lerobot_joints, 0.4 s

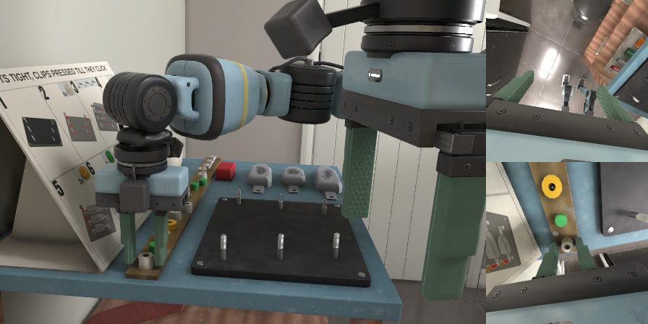R joints 128 5 -93 43 94 -90 -39, 679 -89 27, 0 0 -100, -97 23 0, 30. L joints 145 43 -86 103 109 -104 63, 492 207 182, 0 0 -100, 0 -100 0, 110. Torso joints 282. Base. Camera 640 464 303, -16 -95 -25, -99 15 3
{"right_j1.pos": 127.6, "right_j2.pos": 5.2, "right_j3.pos": -93.1, "right_j4.pos": 42.8, "right_j5.pos": 94.2, "right_j6.pos": -90.2, "right_j7.pos": -39.0, "right_grip.pos": 28, "left_j1.pos": 144.8, "left_j2.pos": 43.1, "left_j3.pos": -86.1, "left_j4.pos": 103.1, "left_j5.pos": 108.7, "left_j6.pos": -103.5, "left_j7.pos": 62.8, "left_grip.pos": 100, "t1.pos": 281.9, "forward.pos": 0.0, "left.pos": 0.0, "turn_left.pos": 0.0}

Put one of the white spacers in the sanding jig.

{"right_j1.pos": 127.7, "right_j2.pos": 5.3, "right_j3.pos": -93.0, "right_j4.pos": 43.1, "right_j5.pos": 94.2, "right_j6.pos": -90.3, "right_j7.pos": -38.8, "right_grip.pos": 0, "left_j1.pos": 144.8, "left_j2.pos": 43.1, "left_j3.pos": -86.1, "left_j4.pos": 103.1, "left_j5.pos": 108.7, "left_j6.pos": -103.5, "left_j7.pos": 62.8, "left_grip.pos": 100, "t1.pos": 281.9, "forward.pos": 0.0, "left.pos": 0.0, "turn_left.pos": 0.0}
